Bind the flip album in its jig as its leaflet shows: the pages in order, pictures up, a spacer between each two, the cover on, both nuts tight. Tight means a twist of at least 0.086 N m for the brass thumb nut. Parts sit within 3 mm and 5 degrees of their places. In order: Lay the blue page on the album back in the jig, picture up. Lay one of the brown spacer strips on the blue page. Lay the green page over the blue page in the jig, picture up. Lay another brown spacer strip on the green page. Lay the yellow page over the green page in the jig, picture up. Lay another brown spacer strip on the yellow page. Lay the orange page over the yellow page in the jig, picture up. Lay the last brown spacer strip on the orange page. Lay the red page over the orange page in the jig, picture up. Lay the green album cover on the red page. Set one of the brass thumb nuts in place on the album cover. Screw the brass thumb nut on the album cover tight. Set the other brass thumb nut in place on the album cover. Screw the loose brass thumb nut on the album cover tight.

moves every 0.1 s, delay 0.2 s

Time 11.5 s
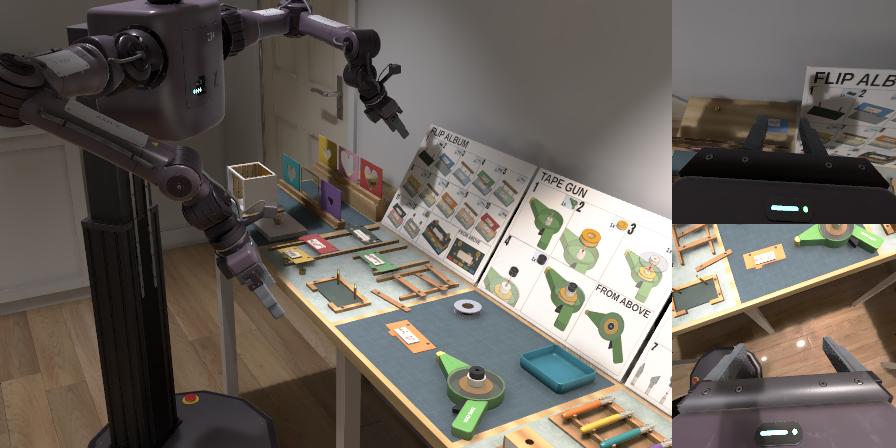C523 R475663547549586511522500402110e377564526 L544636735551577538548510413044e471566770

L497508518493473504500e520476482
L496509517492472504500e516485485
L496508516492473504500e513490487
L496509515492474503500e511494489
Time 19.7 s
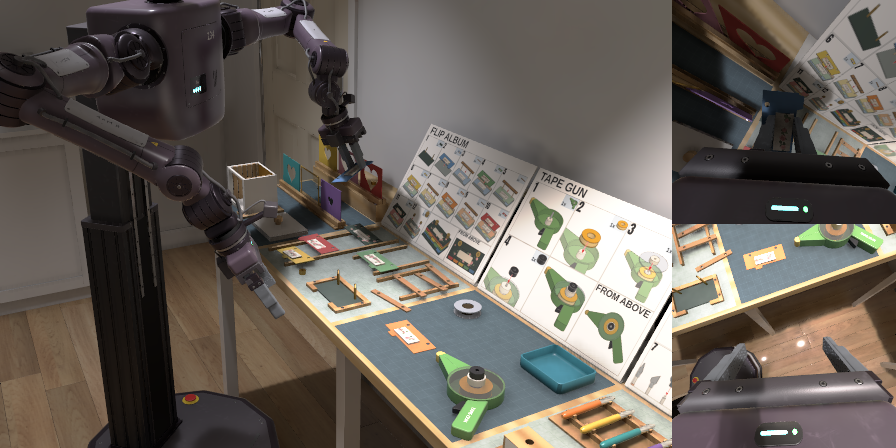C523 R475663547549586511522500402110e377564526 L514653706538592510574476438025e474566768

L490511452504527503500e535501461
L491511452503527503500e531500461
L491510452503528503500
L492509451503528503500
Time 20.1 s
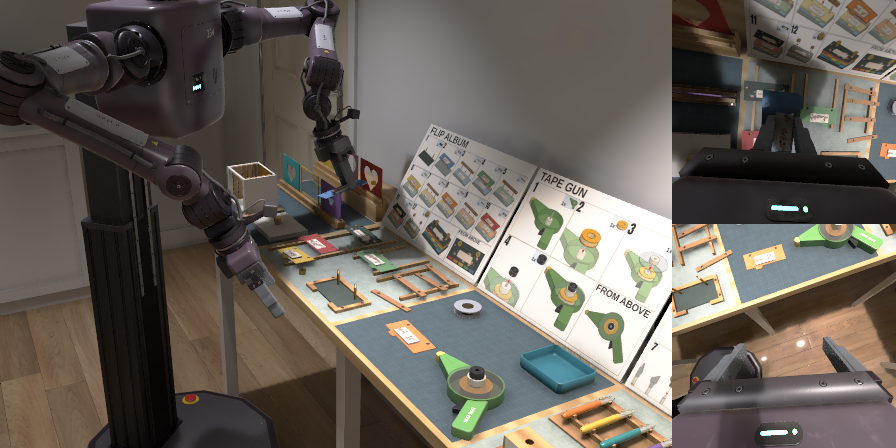C523 R475663547549586511522500402110e378563526 L509659684536593500542484411025e491565753

L491511453504527503500
L492511453504527503500
L493510453503527503500
L494510455503528502500e510501459
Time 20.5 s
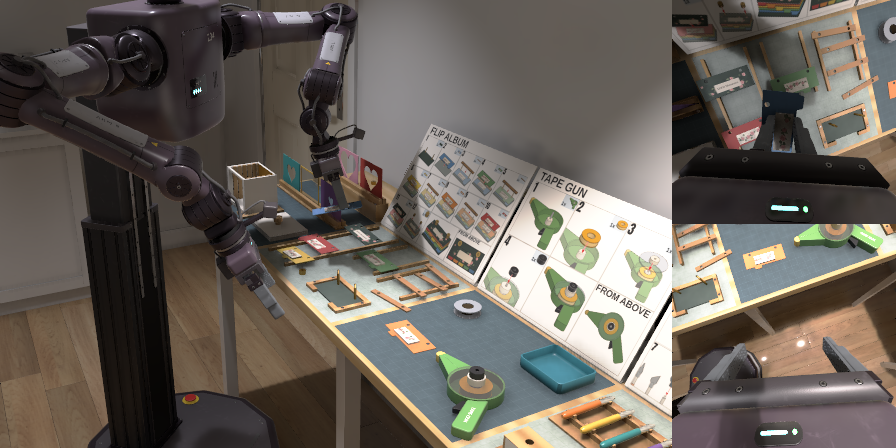C523 R475663547549586511522500402110e377564526 L505664663529595492502491400025e502567734

L495510456503528502500
L495509456504527502500
L495509456504527502500
L495510456504527502500
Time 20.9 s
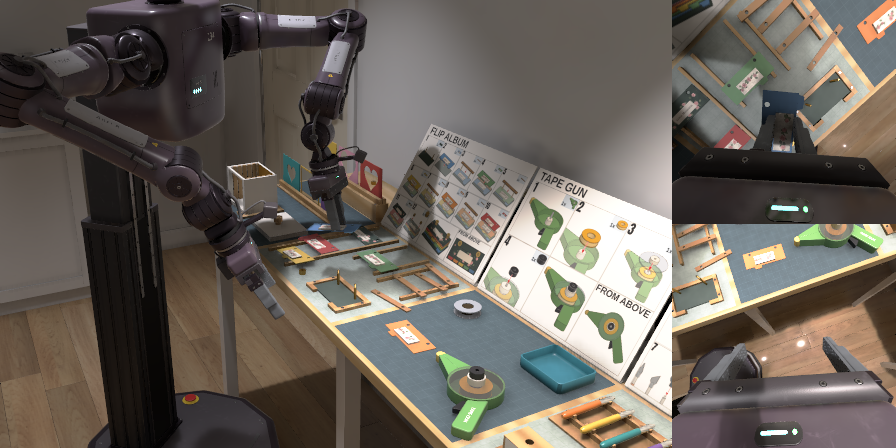C523 R475663547549586511522500402110e377563526 L503669642521597487460496408025e507568715

L496511458504526502500
L496512462503525501500
L497515471503521501500
L498517480502515502500
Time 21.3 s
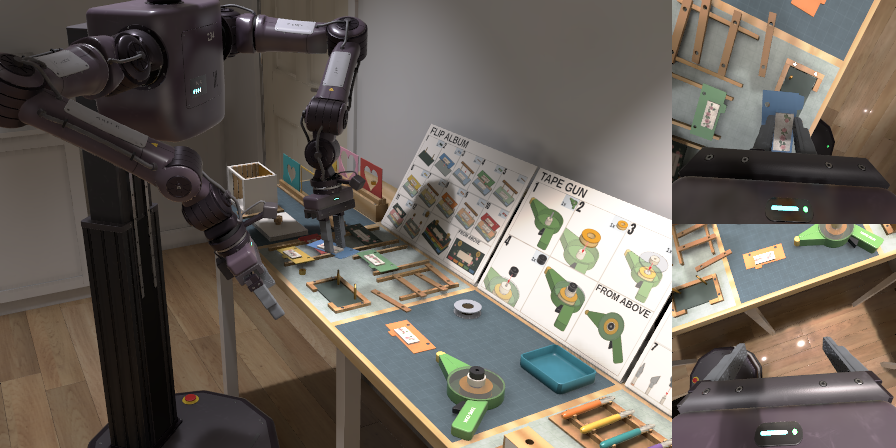C523 R475663547549586511522500402110e377563526 L501674621512598487427500432025e506570695

L499516488501509501500
L499513496500505500500
L499508500500502500500
L500503501
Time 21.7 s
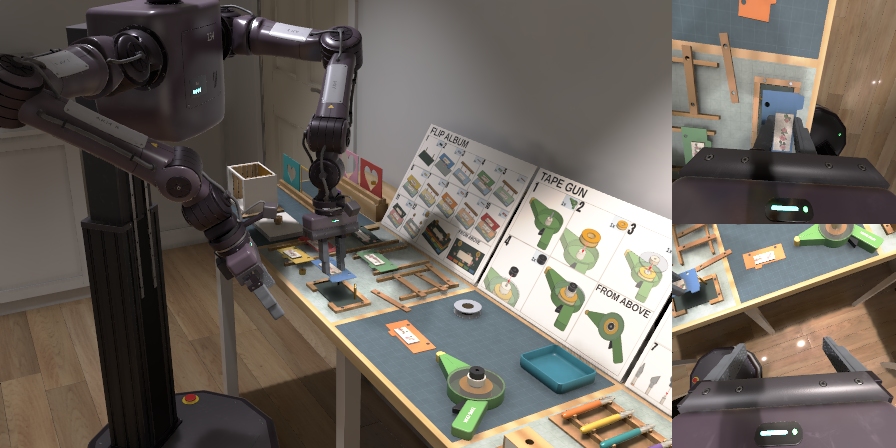C523 R475663547549586511522500402110e377563526 L500681611507599489412500452025e503574683

L499501501
hold
hold
hold
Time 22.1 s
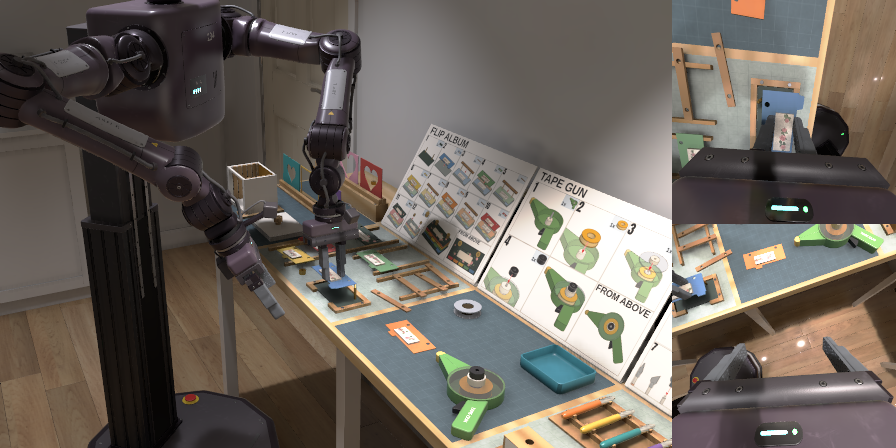C523 R475663547549586511522500402110e377563526 L500683611506599489412500453025e503575682

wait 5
L500499502
hold
hold
hold
L501500502
L503500503
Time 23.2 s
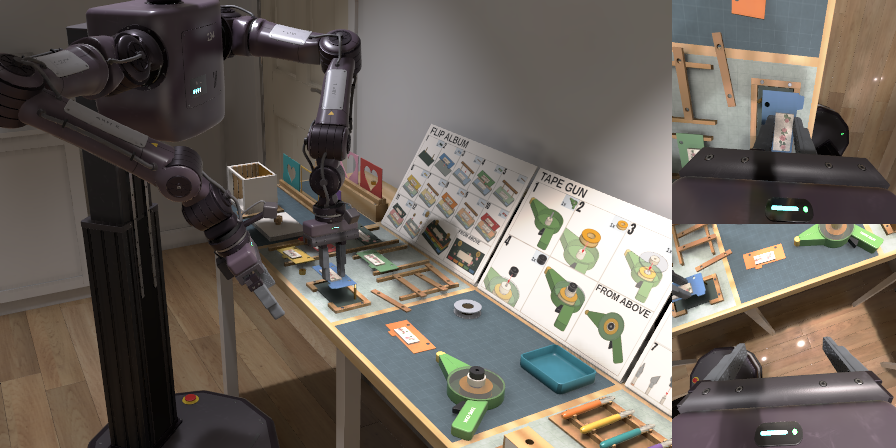C523 R475663547549586511522500402110e377563526 L501683611506599489412500453025e503575682

L505501505
L506501506
L505503505
L503504503
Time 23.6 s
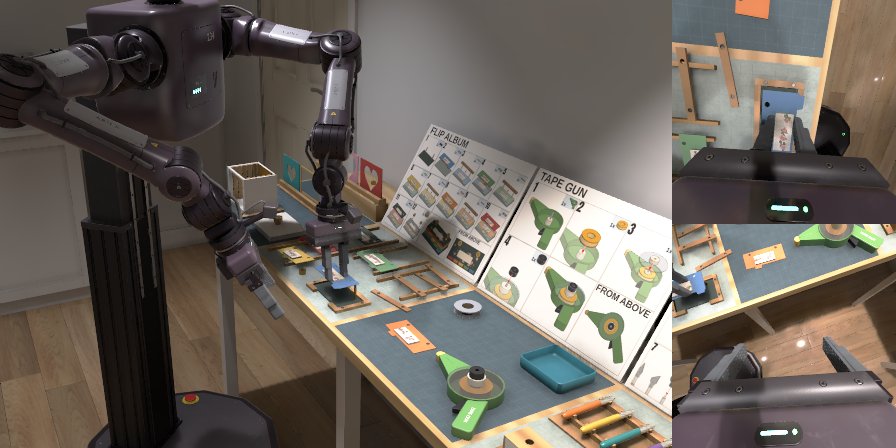C523 R475663547549586511522500402110e377563526 L502684612506599489412500453025e503575683

L501506502499500501500
L499507501
L499509501500500500500
L499510501
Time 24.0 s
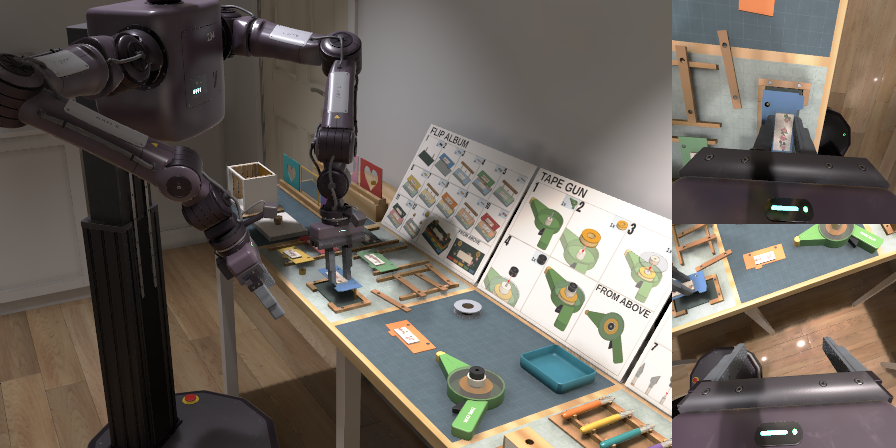C523 R475663547549586511522500402110e377563526 L504687613505599488412499453025e503577684

L499512501
L499513501
L500511501
L500507502
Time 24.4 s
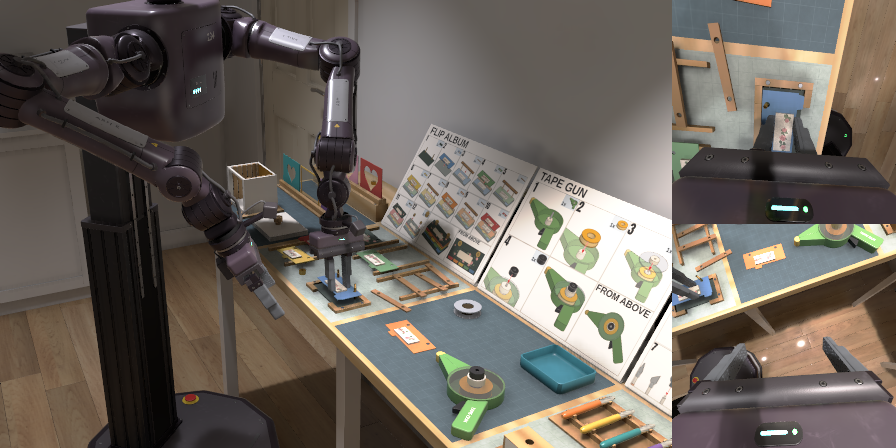C523 R475663547549586511522500402110e377563526 L504692613505599488412499453025e502580683

L500503501
hold
hold
hold
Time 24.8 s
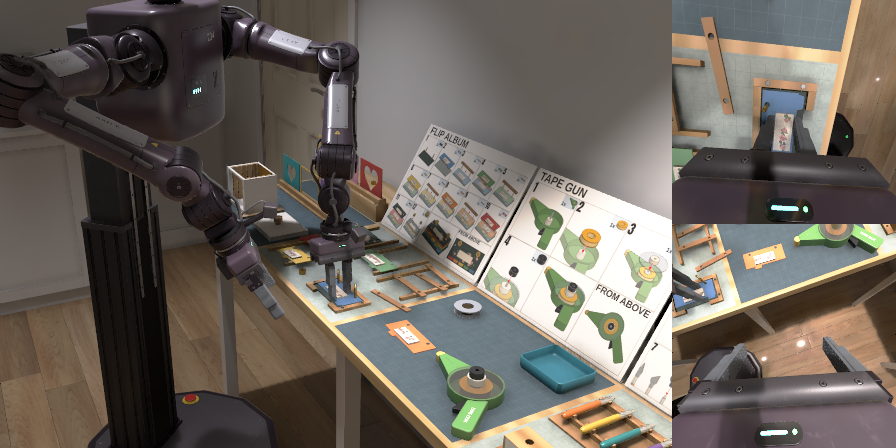C523 R475663547549586511522500402110e377563526 L504695613506599488412499453025e502582682

L499499501500500500512
hold
hold
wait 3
L499497502
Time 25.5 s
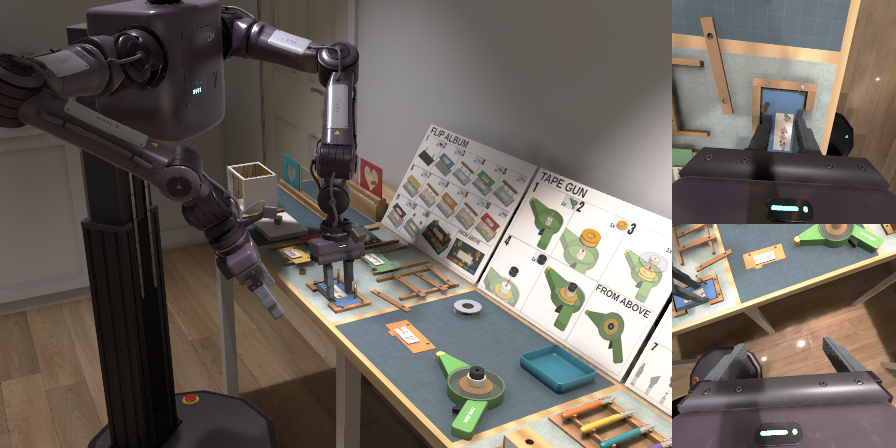C523 R475663547549586511522500402110e377563526 L504695612506599488412499453037e501582682

L499492502
L500485501e502489500
L501477501e503484500
L505473502498499499491
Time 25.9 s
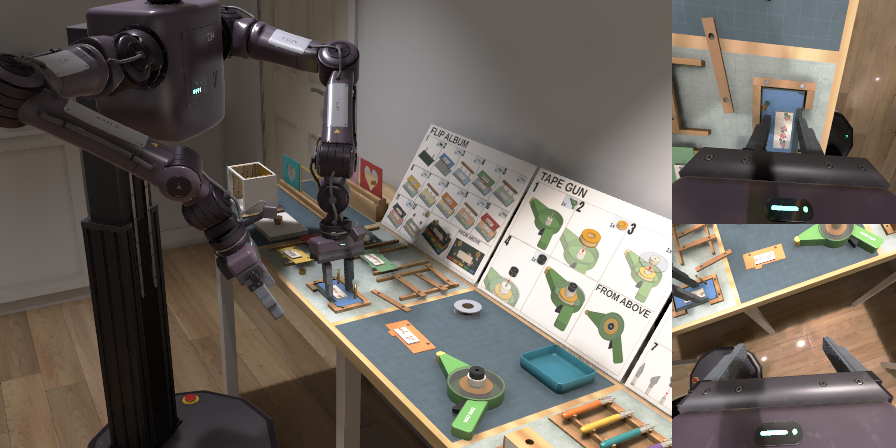C523 R475663547549586511522500402110e377563526 L504693613505599488412499453037e502581682

L513473502495497497500
L523479503491495494500
L535486503486493491500
L539495504484491489500
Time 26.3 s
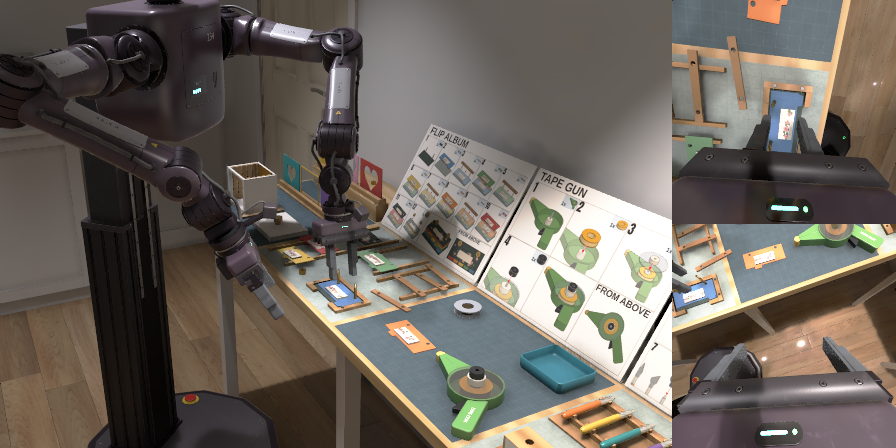C523 R475663547549586511522500402110e377563526 L507683613508599485413500451035e504574686

L537502504484492489500
L527506503488494492500
L517509502493496495500
L508508501496498497500
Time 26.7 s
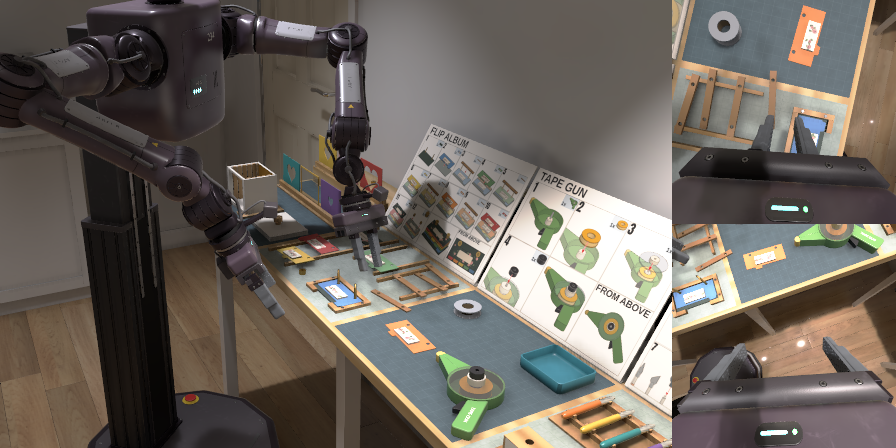C523 R475663547549586511522500402110e377563526 L523680614525590466419500441028e507574701

L501505501
hold
L499501502
hold
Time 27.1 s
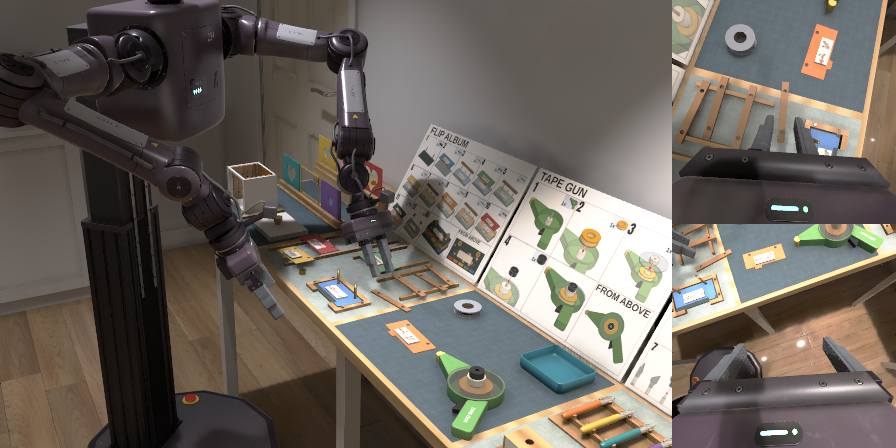C523 R475663547549586511522500402110e377563526 L528683614531586461421500438028e506578703

hold
hold
hold
L500502500
L501506499
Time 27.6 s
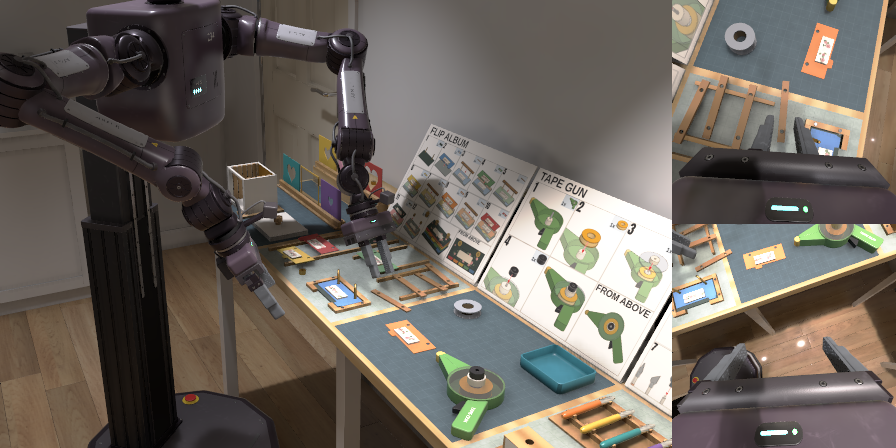C523 R475663547549586511522500402110e377563526 L528684614531586461421500438028e506578703

L503513497
L504517496500501501500
L503518497
L501516498
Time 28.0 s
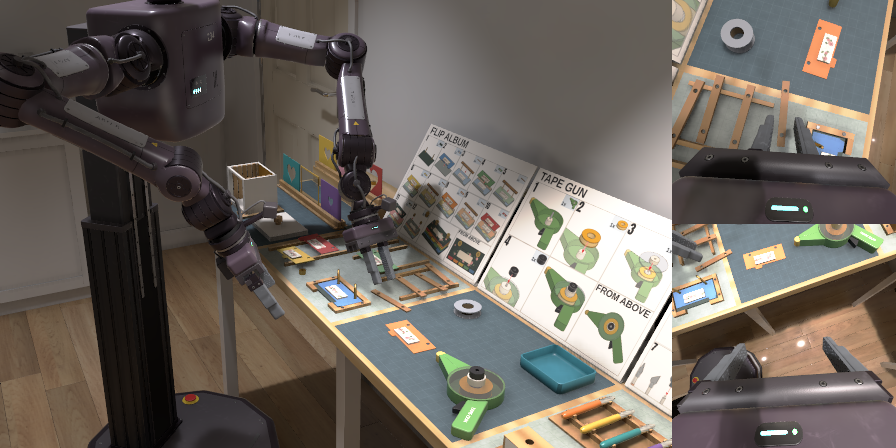C523 R475663547549586511522500402110e377563526 L529688613531587461421500438028e506580701

L500512500
L500508501
L499504501
L499502501
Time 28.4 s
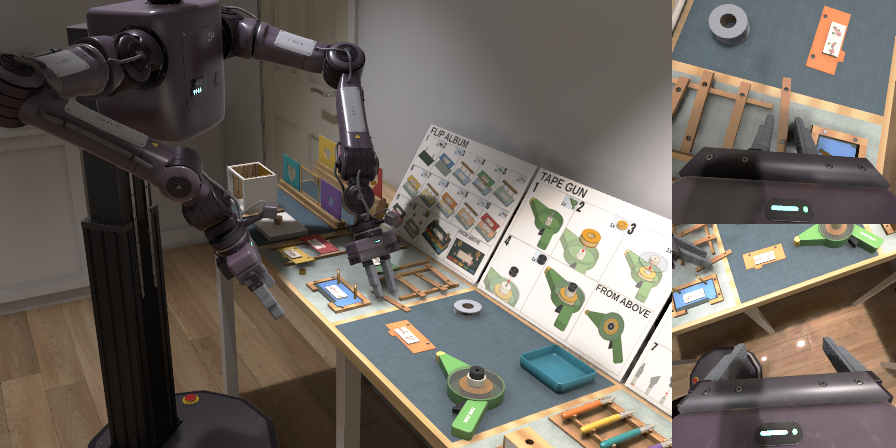C523 R475663547549586511522500402110e377563526 L530695612530587461421500439028e505585698

hold
hold
L500499501500500500483
hold
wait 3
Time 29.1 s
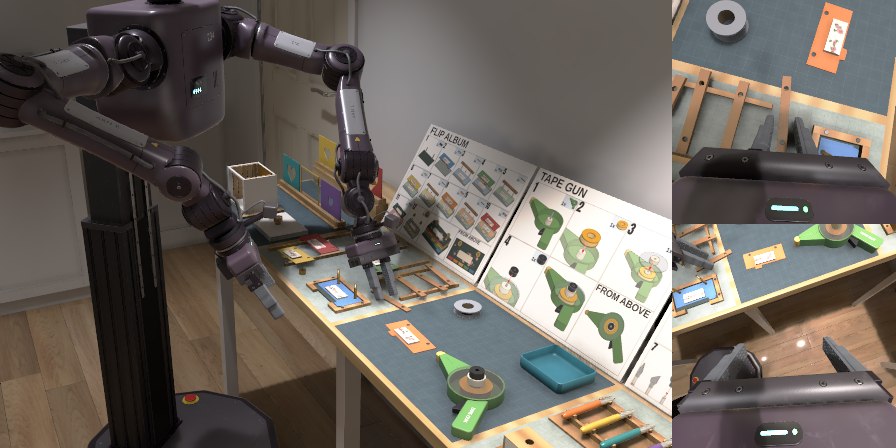C523 R475663547549586511522500402110e377563526 L530696612530587461421500439028e504586698

hold
hold
L499497502500500499497
L499493502
L499487501
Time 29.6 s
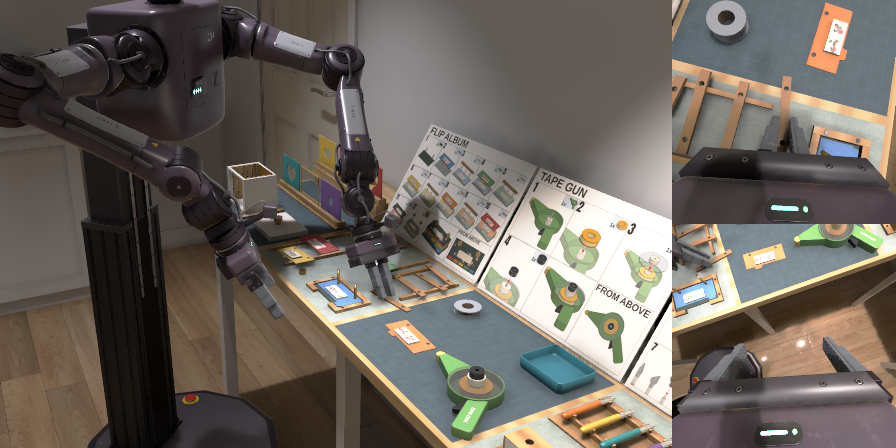C523 R475663547549586511522500402110e377563526 L530696612530587461421500439013e504586698

L499482500e503488501
L500479501e503486502
L499481501e502489503
L499486501e502491502
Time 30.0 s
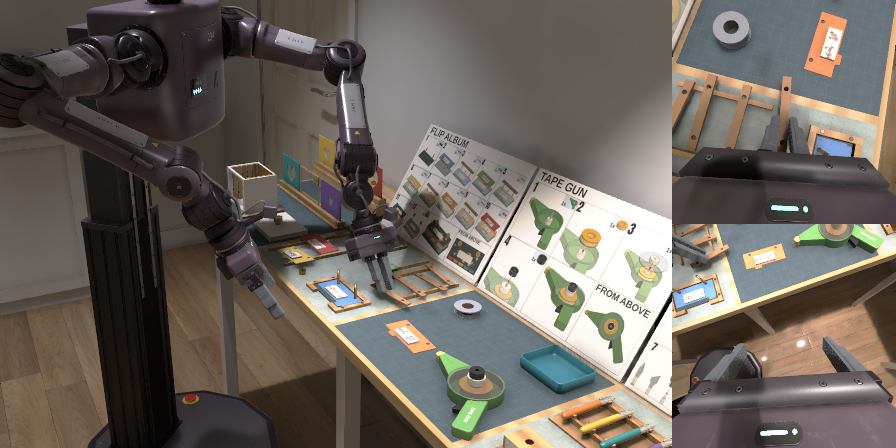C523 R475663547549586511522500402110e377563526 L530692612531587461421500439013e505583699

L499493502
L500496501
hold
hold
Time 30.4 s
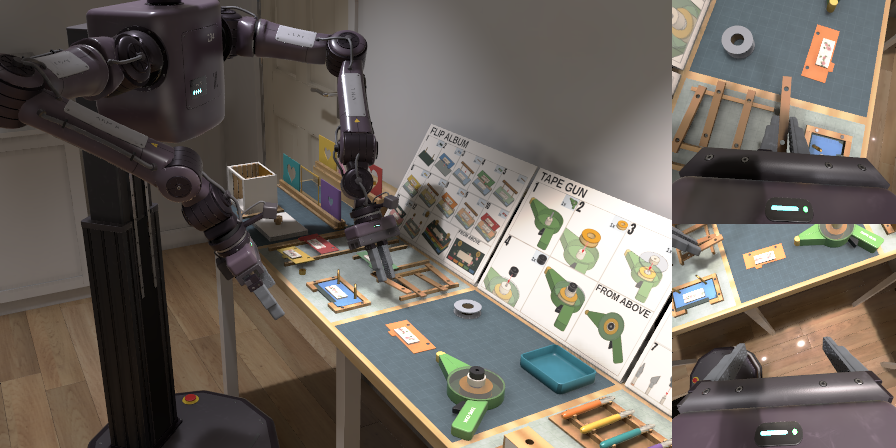C523 R475663547549586511522500402110e377564526 L530685612531587461421500439013e506578700

hold
L496495502
L492490504
L483486506500502500500
L473486509500505500500
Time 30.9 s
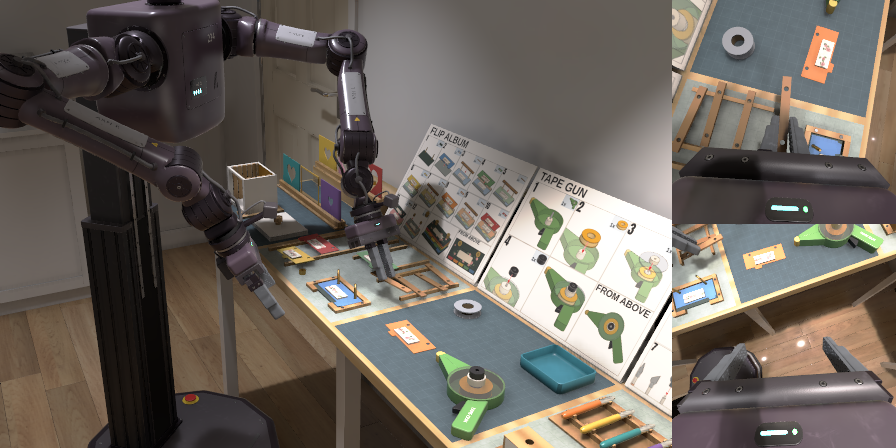C523 R475663547549586511522500402110e377564526 L529684612531587461421500439013e506578701

L464490512499507500500
L458495515499509500500
L460502514500509500500
L467507511500507500500
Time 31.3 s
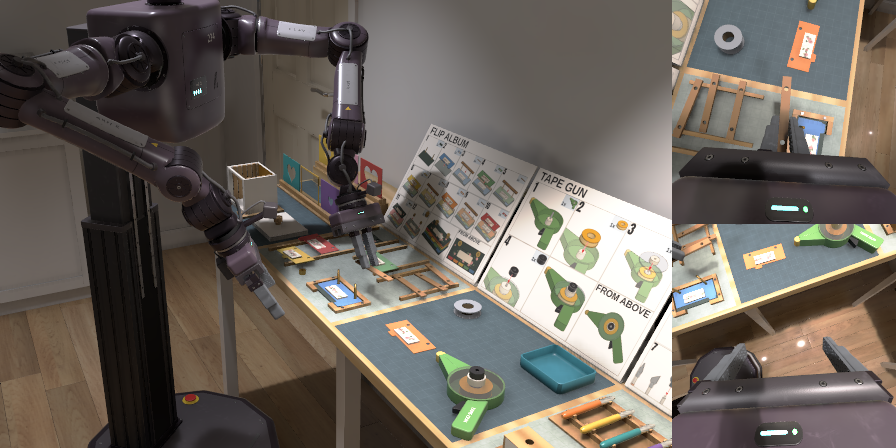C523 R475663547549586511522500402110e377564526 L518679615528586458417500444013e507574706

L478510507500505501500
L488510504
L496507502
L499503501
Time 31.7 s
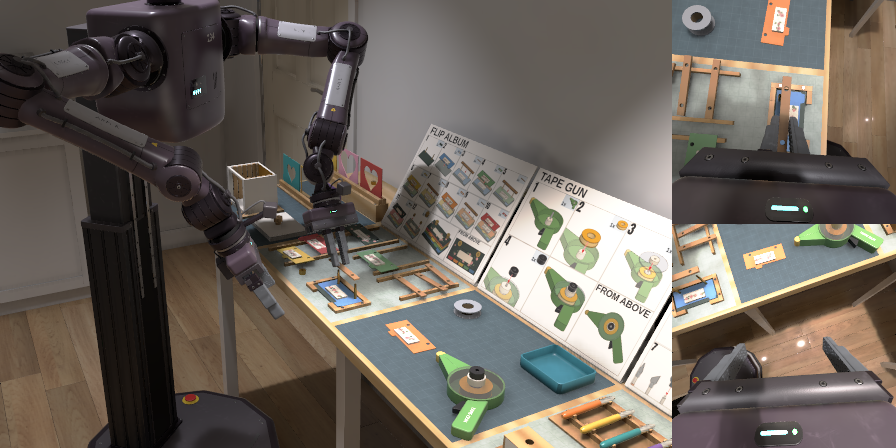C523 R475663547549586511522500402110e377564526 L504681620523587455411500454013e507575710

hold
hold
hold
hold
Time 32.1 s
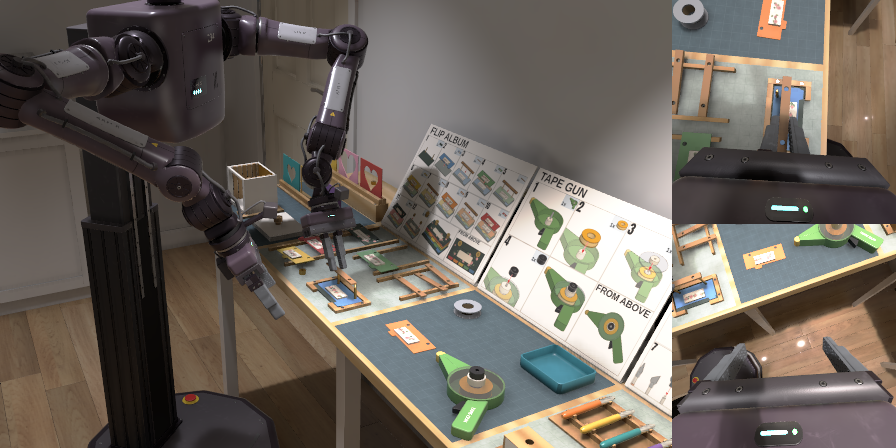C523 R475663547549586511522500402110e377564526 L503683620522587455411499454013e506576710

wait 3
L501500502
L504501503
L506501505499500499500e498506507
L507502505e498508511
L505504505e498508506
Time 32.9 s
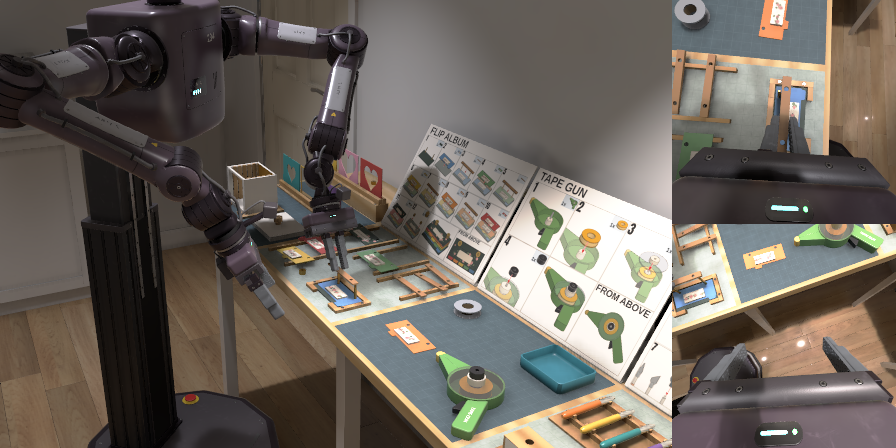C523 R475663547549586511522500402110e377564526 L504684620523587455411500454013e506576710

L502506503e499506501
L501507501e500503496
L499508500e500504497
L499511501
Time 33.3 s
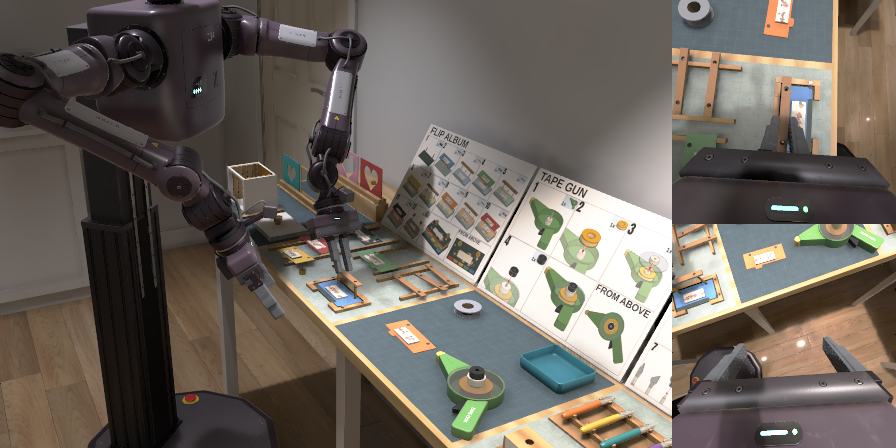C523 R475663547549586511522500402110e377564526 L507686622523586455411500454013e506580713

L499513501
L499511501
L499508502
L499504501
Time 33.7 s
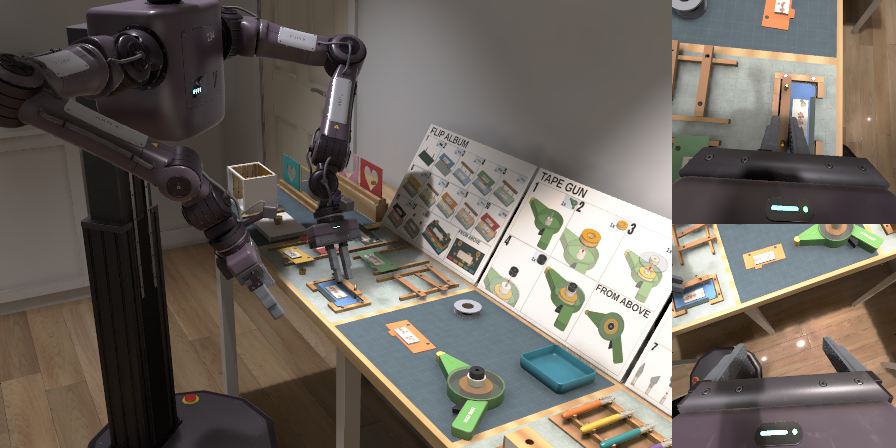C523 R475663547549586511522500402110e377563526 L506691621523586455411500454013e505582712

L500501501
hold
hold
R502500508 L499499501500500500512
R506501516500499500468
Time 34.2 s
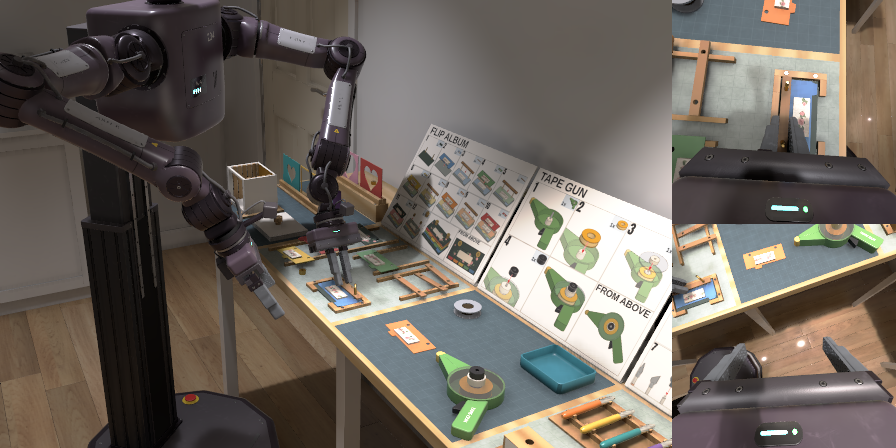C523 R475663547549586511522500402110e377563526 L506693622523586455411500454013e505584711

R511502527500498500500 L500495501
R516503537500497499500 L500490501
R519504545500497499500 L500483502
R520505549500497500500 L500477505
